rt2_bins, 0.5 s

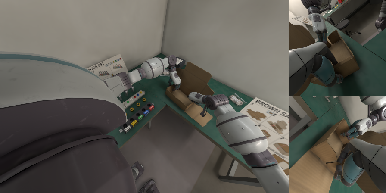R 716 126 851, 47 -4 -88, 8 100 0, 0, tips 24 47 133, 28 65 135, 9 56 79. L 700 335 843, 0 -2 -100, 8 100 -2, 10, tips 21 -32 153, 25 -68 151, 9 -56 86. Base. Camera 109 56 1514, 40 46 -80, 75 -66 0

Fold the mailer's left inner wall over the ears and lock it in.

0 128 128 128 128 128 128 254 128 128 128 128 128 128 128 128 128 129 132 130 169 125 128 254 129 123 126 129 133 126 128 128 127 128 128 128
